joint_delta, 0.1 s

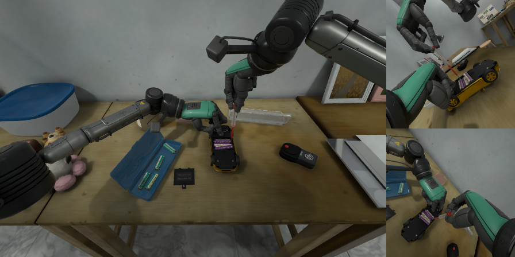R joints 98 36 -65 104 61 -87 41, 588 -67 171, -2 -6 -100, 94 33 -4, 3, tips 15 38 125, 24 55 125, 6 56 125, -10 43 56, -22 42 51. L joints 84 26 -73 62 -39 58 95, 615 -38 51, -1 -59 -80, 4 80 -59, 0, tips 21 -44 80, 17 -47 124, 6 -44 75, -10 -40 66, -22 -39 60. Torso joints 121. Base. Head 5 25. Camera 223 8 417, 74 7 -67, 8 -100 -2

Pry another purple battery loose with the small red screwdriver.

R490510502507498512501497t503512496i498493498m501496498r500500500l501499501 L499498499497499501498500t500500500i499498501m500500501r500500500l500500500 B500500500 E499500
